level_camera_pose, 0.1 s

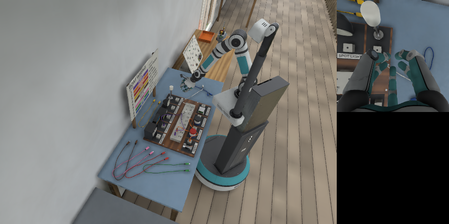R 190 1257 1378, -41 88 25, 87 29 40, 27, tips 0 -22 147, 21 -7 147, 13 17 147, -13 17 147, -21 -7 147. Base. Camera 2196, 3 76 65, 100 -4 0
R548814594459588525587529540027t500500500i500500500m500500500r500500500l500500500 B500500500

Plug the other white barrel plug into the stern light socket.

R552815603461584537591532525027i501500500r499501500
